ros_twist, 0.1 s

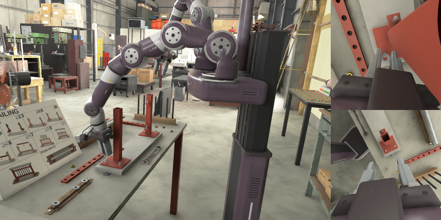R 300 -409 393, 18 29 -94, 85 -53 0, 50. L 489 50 77, -18 -24 -96, -78 62 -1, 23. Base. Camera 214 1034 527, 3 -97 -24, -100 -4 5

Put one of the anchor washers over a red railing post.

right_twist: {linear: {x: 0.000, y: 0.000, z: 0.000}, angular: {x: 0.00, y: 0.00, z: 0.00}}
right_gripper: {position: 0.050}
left_twist: {linear: {x: -0.006, y: 0.008, z: -0.019}, angular: {x: 0.00, y: 0.00, z: 0.00}}
left_gripper: {position: 0.000}
cmd_vel: {linear: {x: 0.000, y: 0.000}, angular: {z: 0.00}}
